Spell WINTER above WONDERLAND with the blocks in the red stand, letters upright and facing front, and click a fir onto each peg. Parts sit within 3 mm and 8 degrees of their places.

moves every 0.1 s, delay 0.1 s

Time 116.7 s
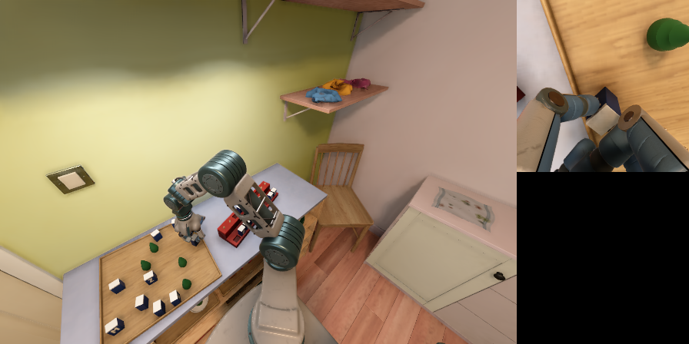C538 R427679360500600500407500538019t500482658i477500598m500520659r479500625e478568338

hold
hold
R500497500
R501492501
R506481505
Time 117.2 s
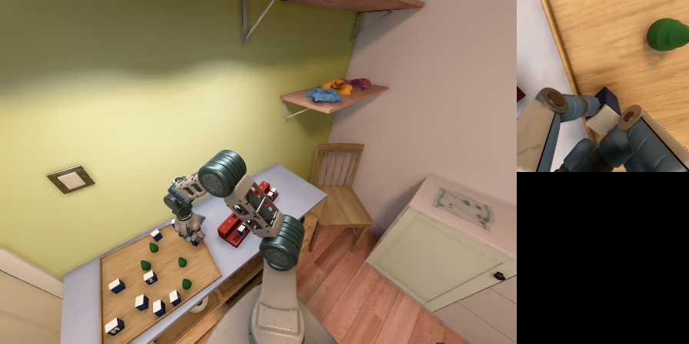C538 R427679360500600500407500538019t500482658i477500598m500520659r479500625e478567337

R513471511501501500500
R526464522502502500500
R538461531503503500500
R545461537503504501500
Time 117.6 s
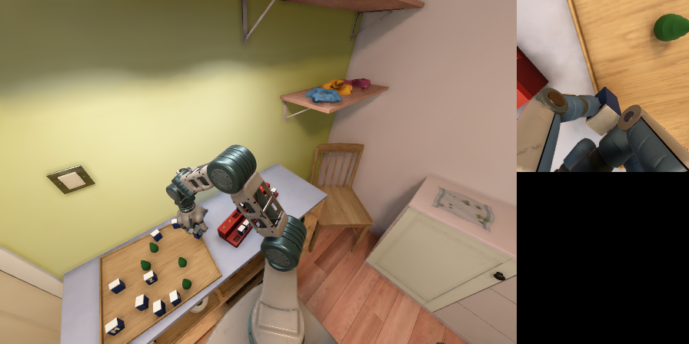C538 R435666366499600502408499540019t500482658i477500598m500520659r479500625e491560336

R547462539503504501500
R547465540503504500500
R547471540503505500500e533496499
R547482540503505500500e528500502
